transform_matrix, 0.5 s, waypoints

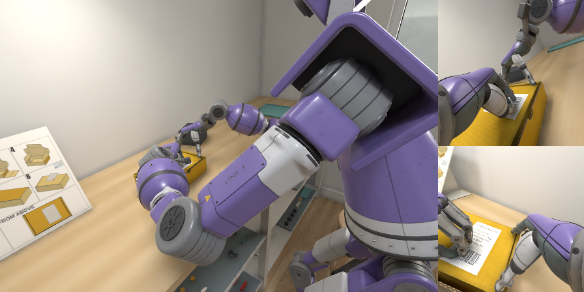R 583 -91 75, 7 34 -94, 100 -5 6, 96, tips 13 -17 121, 20 102 125, 5 111 124, -13 107 122. L 540 4 80, 10 -47 -88, -54 71 -45, 5, tips 14 -38 124, 21 -58 125, 4 -58 125, -13 -59 121. Base. Camera 55 566 516, 44 -77 -45, -88 -48 -4
right matrix: 0.024 0.997 0.071 0.583 0.938 -0.047 0.345 -0.091 0.347 0.058 -0.936 0.075; gripper: 0.096; thumb: 0.013 -0.017 0.121; index: 0.020 0.102 0.125; middle: 0.005 0.111 0.124; ring: -0.013 0.107 0.122
left matrix: -0.834 -0.543 0.096 0.540 -0.518 0.712 -0.474 0.004 0.189 -0.445 -0.875 0.080; gripper: 0.005; thumb: 0.014 -0.038 0.124; index: 0.021 -0.058 0.125; middle: 0.004 -0.058 0.125; ring: -0.013 -0.059 0.121
base: 0.000 0.000 0.000

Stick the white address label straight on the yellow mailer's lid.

right matrix: 0.030 0.998 0.050 0.580 0.939 -0.046 0.340 -0.091 0.341 0.037 -0.939 0.071; gripper: 0.082; thumb: 0.010 -0.007 0.124; index: 0.021 0.105 0.124; middle: 0.003 0.080 0.127; ring: -0.013 0.106 0.121
left matrix: -0.834 -0.545 0.087 0.540 -0.516 0.715 -0.471 0.004 0.194 -0.438 -0.878 0.083; gripper: 0.052; thumb: 0.019 -0.004 0.124; index: 0.021 -0.073 0.125; middle: 0.004 -0.073 0.125; ring: -0.013 -0.073 0.121
